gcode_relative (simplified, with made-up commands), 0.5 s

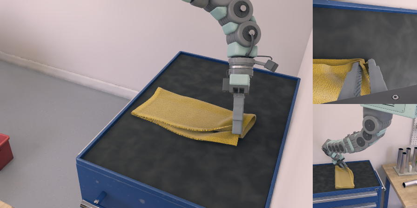R 667 -244 990, -13 -56 -82, -42 -72 55, 15. Camera 336 -884 1555, 14 80 -58, 99 -15 2

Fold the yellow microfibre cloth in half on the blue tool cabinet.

G91 G1 X1.5 Y5.5 Z5.5 A0.0 B0.0 C0.0 S8.6
